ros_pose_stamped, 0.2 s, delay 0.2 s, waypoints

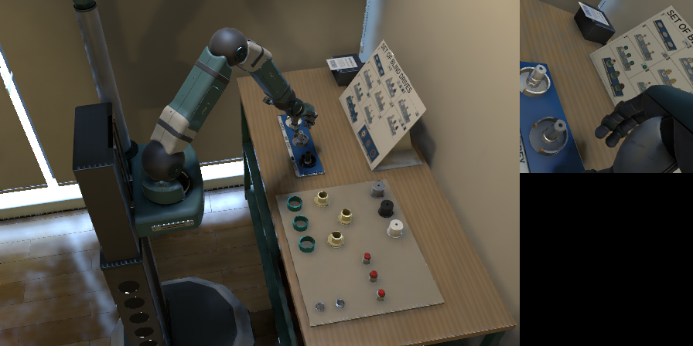R 535 328 139, 0 1 -100, 84 54 1, 38, tips 15 21 125, 24 73 126, 6 74 125. Base. Camera 120 -1072 1434, 13 68 -72, 98 -20 -1
pose: {position: {x: 0.5350, y: 0.3281, z: 0.1391}, orientation: {x: 0.478, y: 0.878, z: 0.003, w: 0.001}}
gripper: {position: 0.0376}
thumb: {thumb_x: 0.0153, thumb_y: 0.0207, thumb_z: 0.1245}
index: {index_x: 0.0238, index_y: 0.0729, index_z: 0.1258}
middle: {middle_x: 0.0062, middle_y: 0.0736, middle_z: 0.1251}
base: {forward: 0.0000, left: 0.0000, turn_left: 0.000}

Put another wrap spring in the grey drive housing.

pose: {position: {x: 0.5285, y: 0.2189, z: 0.1407}, orientation: {x: 0.550, y: 0.835, z: -0.001, w: -0.001}}
thumb: {thumb_x: 0.0153, thumb_y: 0.0208, thumb_z: 0.1245}
index: {index_x: 0.0238, index_y: 0.0728, index_z: 0.1258}
middle: {middle_x: 0.0062, middle_y: 0.0737, middle_z: 0.1250}
base: {forward: 0.0002, left: 0.0000, turn_left: 0.001}
